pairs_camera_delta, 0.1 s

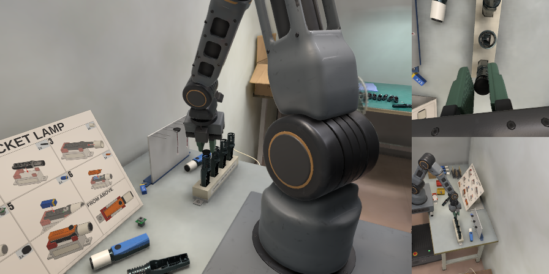R 4 21 766, 8 70 71, 98 9 -20, 21. Base. Camera 490, 0 -92 -40

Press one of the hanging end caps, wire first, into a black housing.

position x=+0 y=+2 z=+1 grip=-8 | base forward=+0 left=+0 turn_left=+0.0
